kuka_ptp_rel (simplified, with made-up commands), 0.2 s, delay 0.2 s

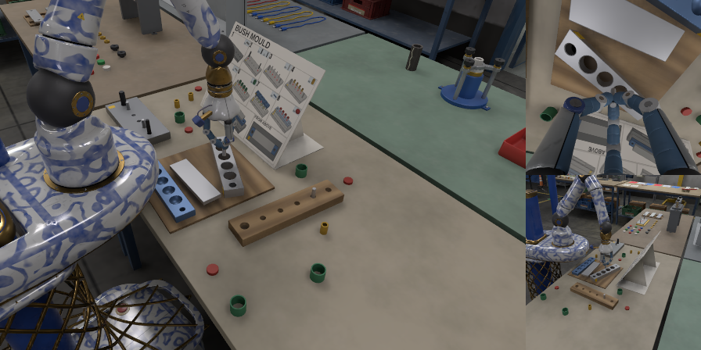R joints -16 27 -29 132 29 26 -108, 395 -62 97, 1 -1 -100, 32 95 -1, 4, tips 0 -9 145, 7 4 146, -10 6 146. Torso joints 577. Base. Camera -172 -701 707, 58 50 -64, 68 -73 3

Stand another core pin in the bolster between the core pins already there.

PTP_REL {A1 -8.79, A2 -0.26, A3 -0.16, A4 0.33, A5 -0.20, A6 -0.09, A7 8.75}
GRIP(2.1)
